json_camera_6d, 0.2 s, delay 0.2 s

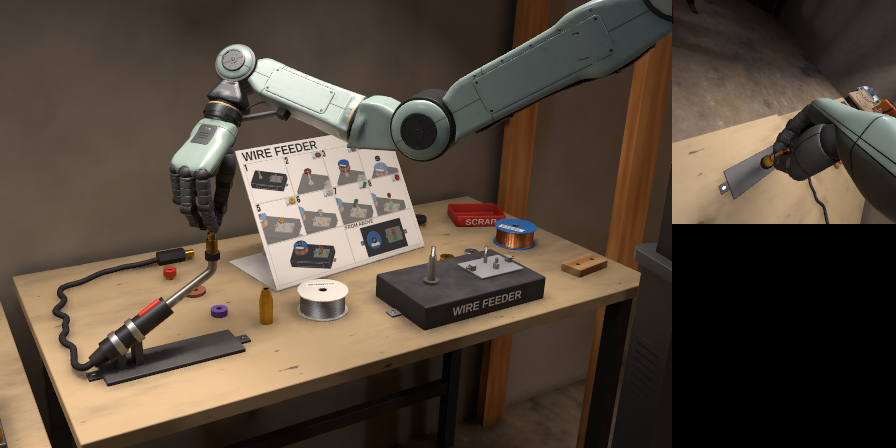R -208 -5 1263, -2 94 35, -46 30 -83, 1, tips 19 43 148, 31 65 150, 8 62 149, -13 49 75. Base. Camera 675, 2 -94 -35
{"arm": {"position": [-0.208, -0.005, 1.263], "rotation": [0.886, 0.178, -0.429, -0.464, 0.302, -0.833], "gripper": 0.001, "thumb": [0.019, 0.043, 0.148], "index": [0.031, 0.065, 0.150], "middle": [0.008, 0.062, 0.149], "ring": [-0.013, 0.049, 0.075]}, "base": [0.000, 0.000, 0.000]}

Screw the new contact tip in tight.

{"arm": {"position": [-0.208, -0.005, 1.262], "rotation": [0.529, 0.308, -0.791, -0.849, 0.166, -0.502], "gripper": 0.000, "thumb": [0.021, 0.054, 0.145], "index": [0.029, 0.059, 0.148], "middle": [0.008, 0.057, 0.147], "ring": [-0.013, 0.050, 0.071]}, "base": [0.000, 0.000, 0.000]}
